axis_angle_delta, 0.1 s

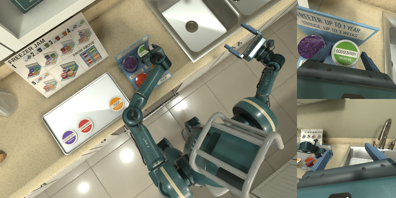R 376 -396 294, 97 25 -7, 26 -95 16, 110. L 626 -76 75, 69 0 -73, 0 -100 0, 94. Base. Camera 258 185 1239, 13 -10 -99, -60 -80 0

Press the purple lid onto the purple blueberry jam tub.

right position: 0.0 0.0 0.0
left position: -0.1 0.0 0.6; rotation: -0.08 0.99 -0.10 0.1
base: 0.0 0.0 0.0
